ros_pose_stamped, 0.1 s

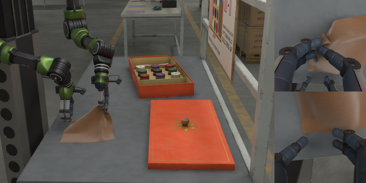R 208 -129 845, 0 -1 -100, 22 -98 1, 42, tips 0 -31 146, 12 29 147, -12 29 147. L 353 -91 887, -1 1 -100, 22 -97 -1, 0, tips 0 2 144, 12 -6 147, -12 -12 143. Base. Camera 958 -1426 1480, -30 89 -34, 95 31 -2
right_pose: {position: {x: 0.2084, y: -0.1294, z: 0.8448}, orientation: {x: 0.994, y: 0.112, z: 0.000, w: 0.006}}
right_gripper: {position: 0.0423}
right_thumb: {thumb_x: 0.0000, thumb_y: -0.0305, thumb_z: 0.1460}
right_index: {index_x: 0.0115, index_y: 0.0288, index_z: 0.1468}
right_middle: {middle_x: -0.0115, middle_y: 0.0291, middle_z: 0.1468}
left_pose: {position: {x: 0.3533, y: -0.0914, z: 0.8874}, orientation: {x: -0.994, y: -0.112, z: 0.002, w: 0.004}}
left_gripper: {position: 0.0000}
left_thumb: {thumb_x: 0.0000, thumb_y: 0.0019, thumb_z: 0.1439}
left_index: {index_x: 0.0115, index_y: -0.0058, index_z: 0.1470}
left_middle: {middle_x: -0.0115, middle_y: -0.0122, middle_z: 0.1433}
base: {forward: 0.0000, left: 0.0000, turn_left: 0.000}

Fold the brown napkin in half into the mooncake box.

right_pose: {position: {x: 0.2125, y: -0.1262, z: 0.8444}, orientation: {x: 0.994, y: 0.112, z: 0.000, w: 0.006}}
right_gripper: {position: 0.0426}
right_thumb: {thumb_x: 0.0000, thumb_y: -0.0306, thumb_z: 0.1459}
right_index: {index_x: 0.0115, index_y: 0.0295, index_z: 0.1467}
right_middle: {middle_x: -0.0115, middle_y: 0.0292, middle_z: 0.1467}
left_pose: {position: {x: 0.3531, y: -0.0916, z: 0.8876}, orientation: {x: -0.994, y: -0.112, z: 0.002, w: 0.004}}
left_thumb: {thumb_x: 0.0000, thumb_y: -0.0201, thumb_z: 0.1300}
left_index: {index_x: 0.0115, index_y: 0.0167, index_z: 0.1354}
left_middle: {middle_x: -0.0115, middle_y: -0.0044, middle_z: 0.1398}
base: {forward: 0.0000, left: -0.0001, turn_left: 0.000}
